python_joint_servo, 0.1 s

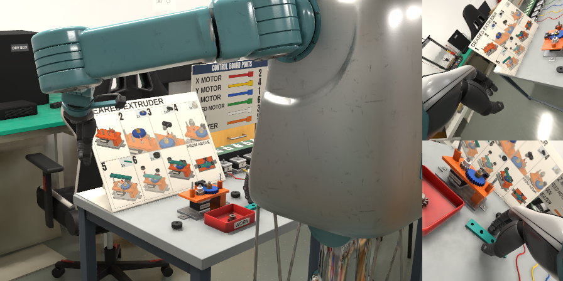R joints 23 44 -63 97 5 -50 67, 415 -236 15, 0 0 -100, 100 1 0, 33, tips 15 23 124, 21 70 125, 4 71 126. L joints 75 52 -91 92 70 -41 15, 535 238 212, 0 0 -100, -86 51 0, 27, tips 16 -25 125, 21 -68 125, 4 -67 125. Torso joints 483. Base. Camera -515 912 581, 67 -69 -26, -71 -70 2
right.servo_j([0.402, 0.773, -1.092, 1.690, 0.088, -0.878, 1.174])
right.gripper.move(0.033)
right.move_thumb(0.015, 0.023, 0.124)
right.move_index(0.021, 0.070, 0.125)
right.move_middle(0.004, 0.071, 0.126)
left.servo_j([1.316, 0.906, -1.582, 1.600, 1.218, -0.713, 0.269])
left.gripper.move(0.027)
left.move_thumb(0.016, -0.025, 0.125)
left.move_index(0.021, -0.068, 0.125)
left.move_middle(0.004, -0.067, 0.125)
torso.move(0.483)
base.move(0.000, 0.000, 0.000)

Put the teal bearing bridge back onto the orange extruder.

right.servo_j([0.401, 0.768, -1.094, 1.679, 0.087, -0.872, 1.173])
right.gripper.move(0.034)
right.move_index(0.021, 0.070, 0.126)
right.move_middle(0.003, 0.071, 0.125)
left.servo_j([1.316, 0.908, -1.579, 1.593, 1.229, -0.712, 0.254])
left.move_thumb(0.015, -0.025, 0.125)
